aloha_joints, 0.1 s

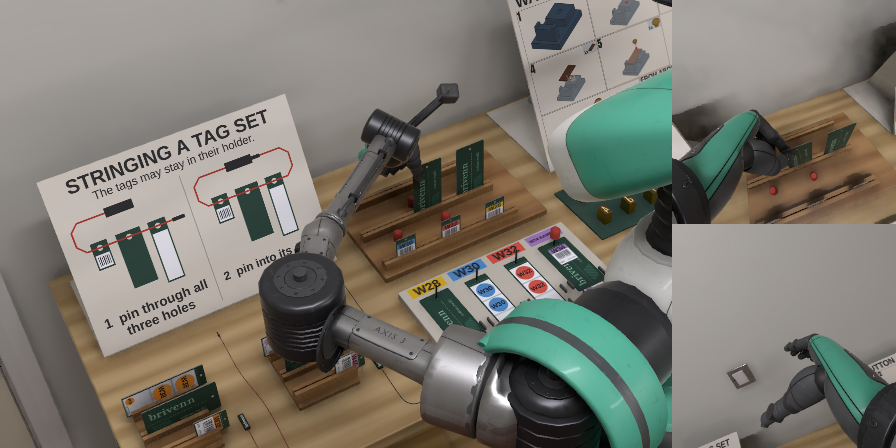R joints 95 83 -41 139 -127 75 -58, 457 -237 1324, 80 49 -34, 59 -75 31, 96, tips 15 -12 123, 21 106 124, 4 106 125, -13 107 122, -28 104 102. L joints 96 18 -91 88 70 -51 68, 540 -131 956, -16 -38 -91, -95 30 5, 0, tips 15 -39 125, 17 -50 125, 6 -43 72, -10 -40 64, -21 -39 58. Torso joints 236. Camera -266 766 1995, 54 -49 -69, -71 -70 -7
[1.678, 0.318, -1.597, 1.535, 1.222, -0.888, 1.184, 0.00, 0.015, -0.039, 0.125, 0.017, -0.050, 0.125, 0.006, -0.043, 0.072, -0.010, -0.040, 0.064, -0.021, -0.039, 0.058, 1.664, 1.445, -0.721, 2.435, -2.224, 1.308, -1.016, 1.00, 0.015, -0.012, 0.123, 0.021, 0.106, 0.124, 0.004, 0.106, 0.125, -0.013, 0.107, 0.122, -0.028, 0.104, 0.102, 0.236]

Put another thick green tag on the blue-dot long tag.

[1.680, 0.319, -1.595, 1.537, 1.223, -0.890, 1.185, 0.00, 0.016, -0.049, 0.122, 0.018, -0.045, 0.123, 0.006, -0.043, 0.069, -0.010, -0.040, 0.061, -0.021, -0.040, 0.055, 1.664, 1.445, -0.721, 2.435, -2.224, 1.308, -1.016, 1.00, 0.015, -0.012, 0.123, 0.021, 0.106, 0.124, 0.004, 0.106, 0.125, -0.013, 0.107, 0.122, -0.028, 0.104, 0.102, 0.236]
